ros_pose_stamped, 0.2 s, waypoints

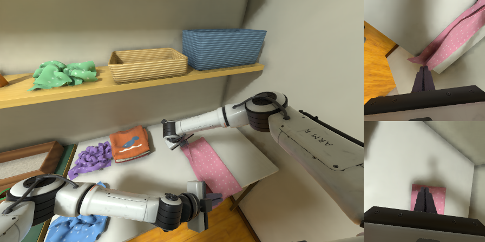R 585 -133 835, 40 -34 -85, 21 -87 45, 2. L 293 -197 830, 18 -75 -64, 87 -18 45, 3. Base. Head -12 40. Camera 153 -18 1377, 75 -16 -64, -21 -98 0
right_pose: {position: {x: 0.5850, y: -0.1327, z: 0.8346}, orientation: {x: 0.950, y: 0.150, z: 0.179, w: 0.206}}
right_gripper: {position: 0.0020}
left_pose: {position: {x: 0.2932, y: -0.1970, z: 0.8302}, orientation: {x: 0.755, y: 0.501, z: -0.146, w: 0.397}}
left_gripper: {position: 0.0027}
base: {forward: 0.0000, left: 0.0000, turn_left: 0.000}
head: {pan: -0.208, tilt: 0.699}

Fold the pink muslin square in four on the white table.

right_pose: {position: {x: 0.5799, y: -0.1188, z: 0.8245}, orientation: {x: 0.948, y: 0.147, z: 0.166, w: 0.226}}
right_gripper: {position: 0.0022}
left_pose: {position: {x: 0.2882, y: -0.1816, z: 0.8202}, orientation: {x: 0.746, y: 0.516, z: -0.152, w: 0.393}}
left_gripper: {position: 0.0051}
base: {forward: 0.0001, left: 0.0000, turn_left: 0.000}
